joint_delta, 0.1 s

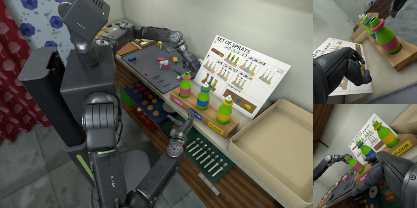R joints -8 48 -21 127 119 -22 11, 375 -72 937, -14 99 0, 99 14 0, 81, tips 13 -10 103, 18 89 104, 3 90 105, -11 90 102, -24 88 86. L joints 73 66 -75 103 105 -50 -32, 524 222 947, 9 -13 -99, -50 85 -15, 10, tips 14 -23 90, 14 -56 92, 5 -36 62, -8 -34 55, -18 -33 50. Torso joints 681. Base. Camera 181 -604 1569, 12 69 -71, 98 -21 -4

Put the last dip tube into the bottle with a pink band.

Rt500500500i500500500 L467568484560414546444501t500500500i500501499m500500500r500500500l500500500 B500500500
